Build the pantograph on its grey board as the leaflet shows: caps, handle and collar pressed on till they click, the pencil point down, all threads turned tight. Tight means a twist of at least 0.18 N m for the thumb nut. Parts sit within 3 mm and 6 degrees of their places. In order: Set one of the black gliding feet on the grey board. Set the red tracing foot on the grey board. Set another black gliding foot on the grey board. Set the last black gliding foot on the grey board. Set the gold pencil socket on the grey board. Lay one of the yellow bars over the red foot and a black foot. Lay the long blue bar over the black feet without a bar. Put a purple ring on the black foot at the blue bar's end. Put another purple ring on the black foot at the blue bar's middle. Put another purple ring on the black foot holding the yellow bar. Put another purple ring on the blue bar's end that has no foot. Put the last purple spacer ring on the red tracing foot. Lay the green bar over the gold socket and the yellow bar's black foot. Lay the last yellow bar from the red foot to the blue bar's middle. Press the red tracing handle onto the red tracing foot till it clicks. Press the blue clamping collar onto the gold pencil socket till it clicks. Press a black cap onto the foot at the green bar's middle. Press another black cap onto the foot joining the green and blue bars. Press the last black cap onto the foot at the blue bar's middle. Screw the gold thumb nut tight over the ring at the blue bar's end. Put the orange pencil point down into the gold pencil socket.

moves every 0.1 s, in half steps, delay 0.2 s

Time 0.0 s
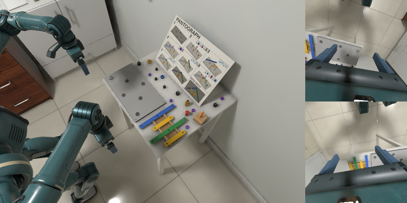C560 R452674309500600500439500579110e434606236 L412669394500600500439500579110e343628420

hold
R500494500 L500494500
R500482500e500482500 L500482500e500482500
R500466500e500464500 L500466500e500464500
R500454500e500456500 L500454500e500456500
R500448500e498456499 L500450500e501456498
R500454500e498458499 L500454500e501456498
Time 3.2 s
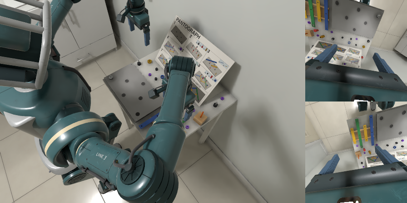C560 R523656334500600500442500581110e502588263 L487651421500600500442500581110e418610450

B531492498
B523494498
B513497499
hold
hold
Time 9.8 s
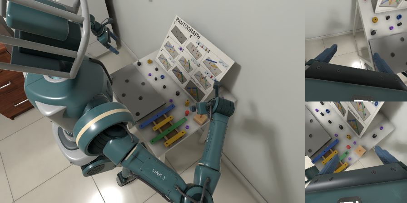C560 R552691354496587550599499510110e527653257 L440706464549587509518500402110e341639446

R498500504
hold
hold
R515514511500500500460
R534530523500500500460
R554548536500500500460
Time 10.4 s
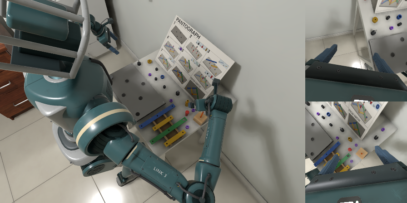C560 R551692356495586550600500509110e528654259 L440706464549587509518500402110e341639446

R567560547500500500460
R573568553500500500460
R574566552499500497460
R567558547499500497464
R553546538
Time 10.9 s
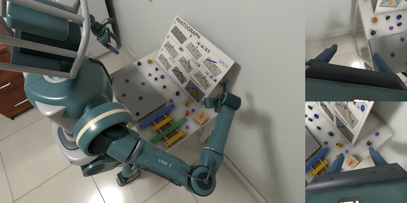C560 R568707367495587550600501509067e533663278 L440706464549587509518500402110e341639446

R535532524
R520518513
R510506507
hold
R502500501
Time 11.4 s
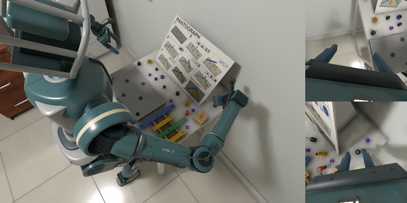C560 R579717375495587549600500509036e535666289 L440706464549587509518500402110e341639446

hold
hold
R499520502
R498542506502500501500
R499552508
R499552508
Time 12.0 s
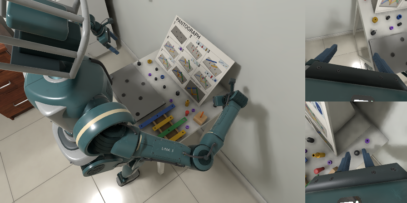C560 R579721376496587550600500509036e534668290 L440706464549587509518500402110e341639446

R498538506500502500500
R498522504
R499510502
R500506500
hold
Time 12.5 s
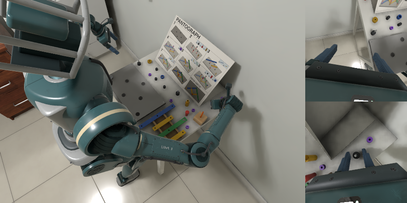C560 R578730377496586550600500509036e533671293 L440706464549587509518500402110e341639446

hold
hold
R500500500500500500482
hold
hold
hold
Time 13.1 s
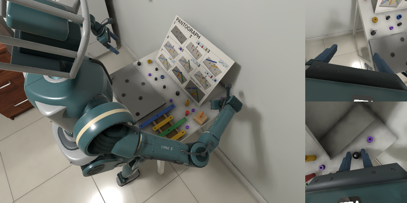C560 R578731377496586550600500509022e533672293 L440706464549587509518500402110e341639446

hold
R500500500500500500496
R500486500
R500460500
R490444493
R473442482
R448456464
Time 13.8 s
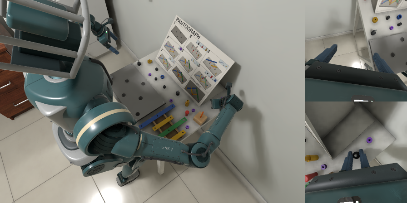C560 R578725377496586550600500508021e534669290 L440706464549587509518500402110e341639446

R416478446
R393494449
R380502470
R378508495
R376512514
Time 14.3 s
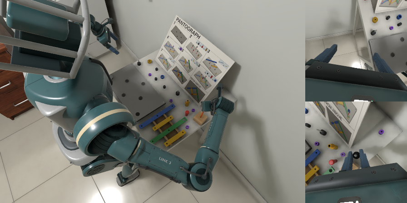C560 R557717366496586550600499508021e529665268 L440706464549587509518500402110e341639446

R375514526
R379512533498500499500
R377514532
R379512533
R379512533
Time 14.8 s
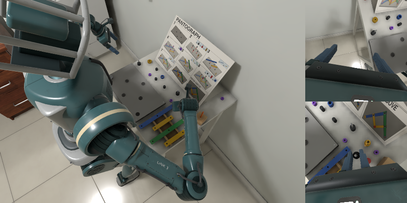C560 R523720372496587550600499509021e526672270 L440706464549587509518500402110e341639446

R379514533
R384512530
R395510526
R417508521500498500500
R451506513
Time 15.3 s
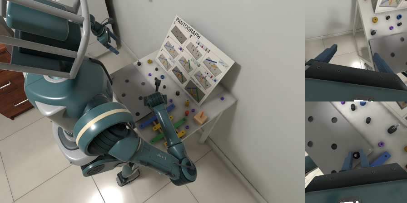C560 R490723380496587550600500509021e520688286 L440706464549587509518500402110e341639446

R475504507
R488502503
hold
hold
R500500500
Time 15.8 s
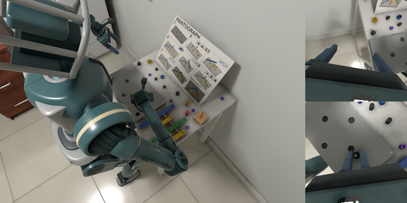C560 R480724383495587550600500509021e517692291 L440706464549587509518500402110e341639446

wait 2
R492500509
R485500520
R483500523
R484502521
R488502517
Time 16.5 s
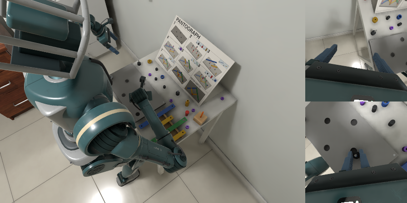C560 R477724386495587550600500509021e515694295 L440706464549587509518500402110e341639446

R493502510
R498504506
R500508500
R500512500
R500512500
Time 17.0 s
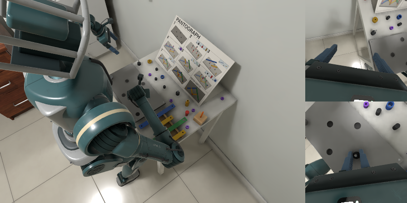C560 R475725389495587550600500509021e514695298 L440706464549587509518500402110e341639446

R498508499
R501508498
hold
R500504500
hold
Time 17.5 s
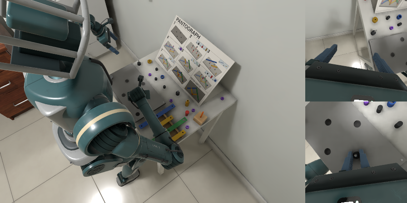C560 R475728389495587550600500509021e514696297 L440706464549587509518500402110e341639446

hold
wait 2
R500500500500500500510 L500500500500500500460
L500500500500500500460
L500500500500500500460
L500500500500500500460
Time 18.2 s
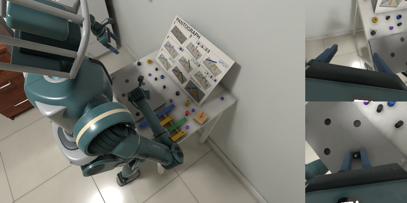C560 R475728389495587550600500509031e514696297 L440706464549587509518500402099e341639446

L500500500500500500460
L500500500500500500460
L500500500500500500464
hold
hold
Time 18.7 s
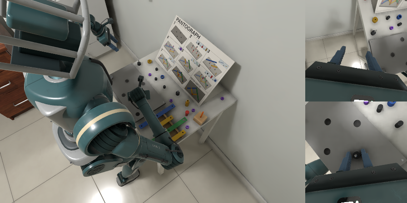C560 R475728389495587550600500509031e514696297 L440706464549587509518500402054e341639446

hold
hold
hold
R500486500 L514502504
R500462500e513490516 L535504511500504500500
R505442498500502500500e518484519 L563508521500508500500
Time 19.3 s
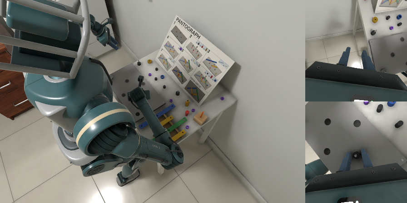C560 R475728388495587550600500509031e514696297 L440706464549587509518500402036e343639447

R515434491500504500500e520480513 L592512529500512500500
R542448474500508500500 L608514532500514500500
R579476454500514500500 L614514534500514500500
R601494437500520500500 L613514531500512500500
R605498428500520500500 L614514528501514498500
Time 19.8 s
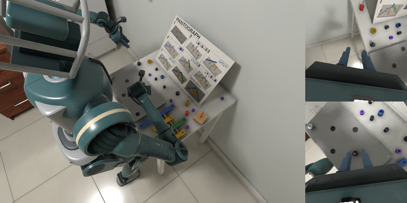C560 R482714385498586550600500505031e520689293 L463710471549587504508500400036e368637464

R601498424500520500500 L613516525501516498500
R598494420500522500500 L615520522500518500500
R593490416500522500500 L607520516500520500500
R589488410500522500500 L594518510501518498500e600516495
R584488406500522500500 L567514507501512498500e573514492
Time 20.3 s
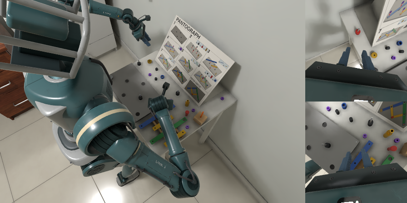C560 R510712364508587549599500484031e522670260 L495715478549587496492499400036e401640470

R582488402501524498500 L540508504500508500500
R575486397501524498500 L521504502500504500500
R570486393500522500500 L510500502
R561488395500520500500
R551490402500520500500e451396477
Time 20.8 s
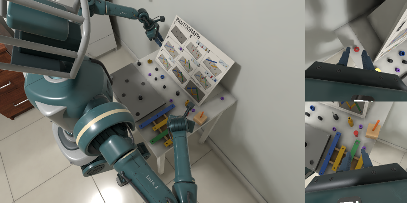C560 R533709336519586547593500463031e512636238 L509717479549587491483499401036e413643469

R540492423500516500500e462430488
R524494454500510500500
R513498475498504499500
R505498489
R502500494
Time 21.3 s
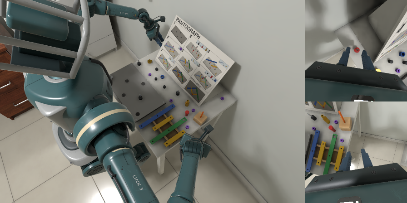C560 R544706316525586544587500450031e503618235 L509717479549587491484499401036e413643469

hold
hold
hold
L503518493503502499500
L508536486
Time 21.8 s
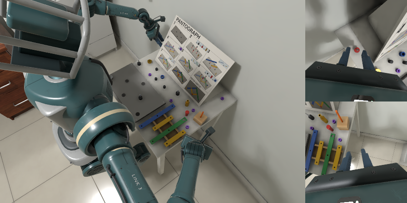C560 R544706315525586544587499450031e503617235 L509717479549587491484499401036e413643469

L512548488
L513552495
L512538498
L506522501
L503510499
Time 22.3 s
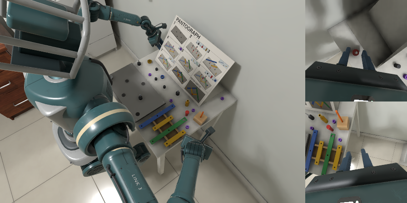C560 R544706315525586544587499451031e503617235 L511729477549587492483500402036e417649467

L500504500
L500502500
hold
hold
hold
L500500500500500500482
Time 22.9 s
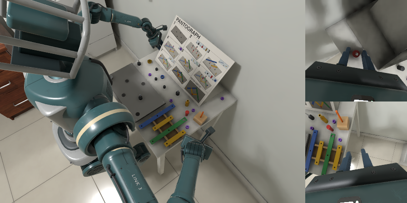C560 R544706315525586544587499451031e503617235 L512730477550586492483501402036e418650466

hold
hold
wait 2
L500500500500500500496
L496488498500502500500
L487464494500508500500
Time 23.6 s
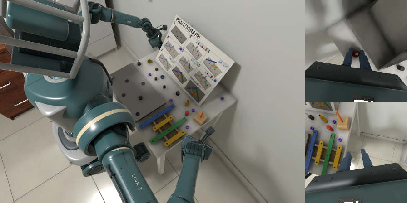C560 R544706315525586544587499451031e503617235 L512730477550586492483501402021e418650466

L463448484500520500500
L428446464498540499500
L409458439498554499500
L409476413499562502500
L421492396499562502500e449492502
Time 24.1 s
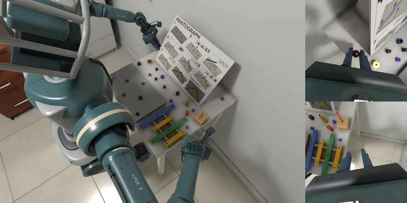C560 R544706315525586544587499451031e503617235 L498719469546586479457501410021e403645470

L429504386499560502500e465494500
L435510383499558502500e478500499
L436514381497558501500e487506499
L435514383497556501500e494506499
L435512384499556502500e504506500
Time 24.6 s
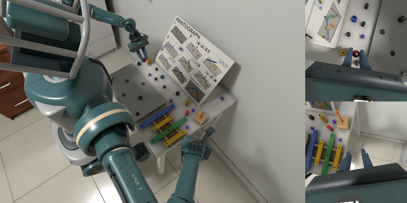C560 R544706315525586544587499451031e503617235 L478719438527586458415501447021e393644470

L436510387500556500500e513508499
L434512386500556500500e524508500
L440512393499552502500
L444510404499546502500
L456508426500536500500
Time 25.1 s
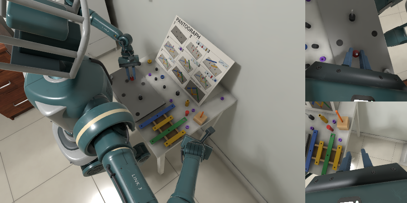C560 R544706315525586544587499450031e503617235 L460722407502587450400501497021e398646470

L473504456500522500500
L488502477499512502500
L496502489
L498500495
hold
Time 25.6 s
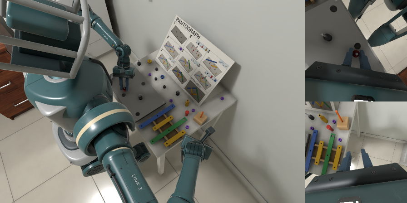C560 R544706315525586544587499451031e503617235 L453723396491586450401500517021e404649469

L500500500
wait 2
L497502492
L495502482
L492502477500502500500
L494504478
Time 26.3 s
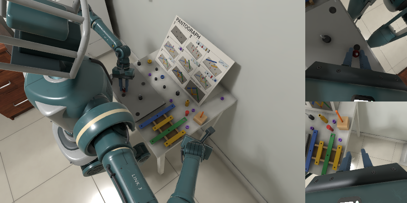C560 R544706315525586544587499451031e503617235 L452724393492586450401500517021e405649469

L496504483
L498504490
L497508497
L498510499
L500510500
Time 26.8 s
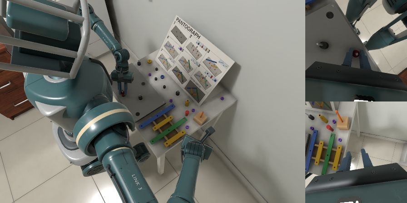C560 R544706315525586544587499451031e503617235 L451725390491586450402500517021e407651468

L502510501
L502510501
L500508500
hold
L500502500
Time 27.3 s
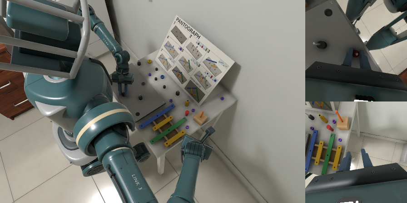C560 R544706315525586544587499451031e503617235 L451728390491586450402500517021e408652468

hold
hold
L500502500500500500515
hold
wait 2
L500486500
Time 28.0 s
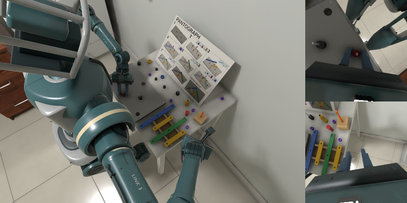C560 R544706315525586544587499451031e503617235 L451728390491586450402500517036e408653468

L500460500e498474506
L506440501500498500500
L518434499500490500500
L550452500498472499500
L595480502500446500500
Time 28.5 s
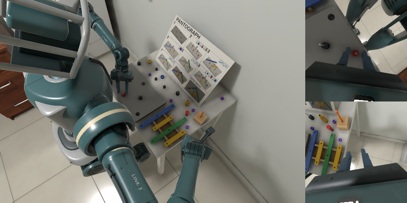C560 R544706315525586544587499451031e503617235 L452718390492586450401500516036e407646469

L625500504500428500500
L633506505500424500500e560504487
L635506506499422497500e567506481
L635506506501420498500e569518476
L634506508501420498500e573526468
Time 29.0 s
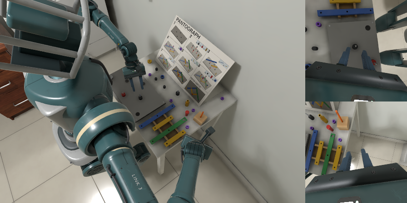C560 R544706315526586544587499450031e503617235 L481715390520587454408499460036e420647466

L632506512501422498500e576526461
L626506511499424497500
L615504511501428498500
L588504508501444498500
L554502506501466498500
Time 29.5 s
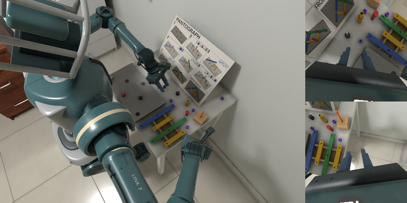C560 R544706315525586544587499450031e503617235 L517716392545586479459499409036e441654455

L526502505501482498500
L512502503501492498500
L506502501
hold
L500500500500500500500
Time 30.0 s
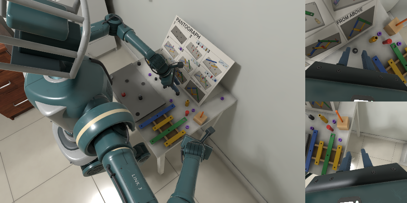C560 R544706315525586544587499451031e503617235 L528717394550586491482500402036e446657450

hold
L500500500
L502510501
L504530500
L505546498501498503500
L506552496
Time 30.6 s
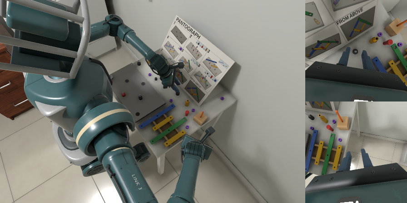C560 R544706315525586544587499451031e503617235 L528720394550586491482500402036e446658449

L506544496
L503528499
L503512499e503500497
L501506498
hold
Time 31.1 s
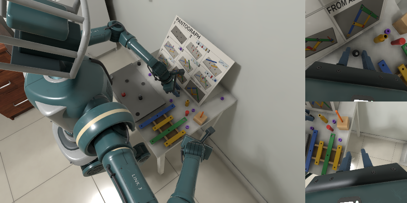C560 R544706315525586544587499451031e503617235 L530729393549587491483500401036e448663446

hold
hold
L500500500500500500482
hold
hold
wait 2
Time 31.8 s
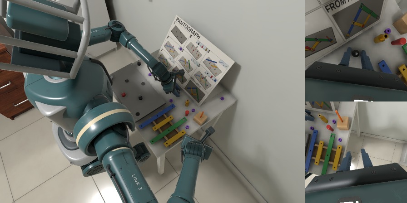C560 R544706315525586544587499451031e503617235 L530730393549587491483500401022e448663446

hold
L499486502500500500496
L497460501
L473454508
L428470519
L394490528
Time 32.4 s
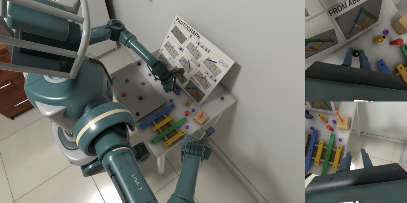C560 R544706315525586544587499451031e503617235 L529724393549587491483500401021e446660449

L379502533500500500500e410496557
L375506531e401494553
L373506532500500500500e391496544
L378506530e388494537
L385506529e390490527
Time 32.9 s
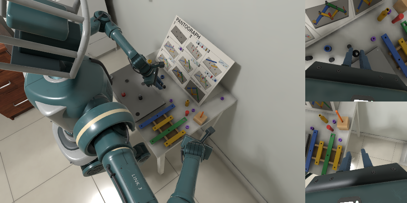C560 R544706315525586544587499451031e503617235 L498722401550586491483500401021e420658464

L412506523
L444504513
L471502507
L487502505
L495502502
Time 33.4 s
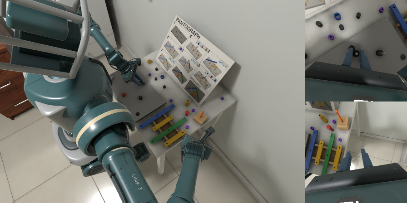C560 R544706315525586544587499451031e503617235 L475723407550586491483500401021e399656468

hold
hold
L512500503
L521502507
L527502507
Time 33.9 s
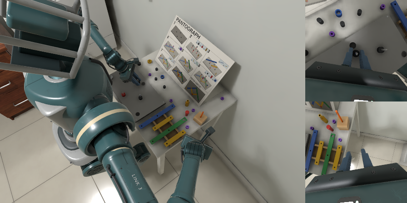C560 R544706315526586544587499451031e503617235 L474723408550586491483500401021e399656468

L527502507
L519504506
L511506505
L504508502
L500510500
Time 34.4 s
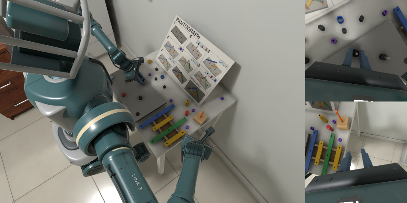C560 R544706315525586544587499451031e503617235 L480724410550586491483500401021e403657467

L500510500
L500510500
L498510499
L498508499
L500506500
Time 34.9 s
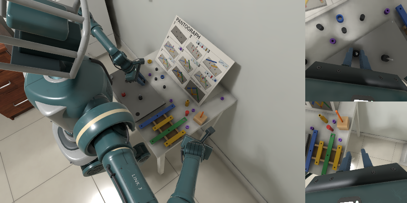C560 R544706315525586544587499451031e503617235 L480727410550586491483500401021e403658467

hold
hold
L500502500500500500515
hold
hold
hold
